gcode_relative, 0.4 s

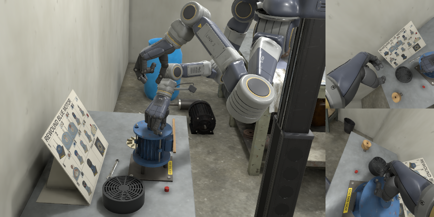R 400 50 201, 1 0 -100, 40 92 1, 9, tips 17 30 106, 18 64 108, 6 43 74, -10 40 66, -21 39 60. L 435 219 481, 3 1 -100, -99 11 -2, 26, tips 15 -27 124, 24 -67 125, 7 -67 125, -10 -40 66, -21 -39 59. Base. Camera 406 1308 898, -1 -90 -43, -100 -2 5

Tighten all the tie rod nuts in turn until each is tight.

T1 G91 G1 X-1.0 Y0.2 Z-3.4 A0.0 B0.1 C-0.5 S8.8
T2 G91 G1 X0.0 Y0.0 Z0.0 A0.0 B0.0 C0.0 S26.3
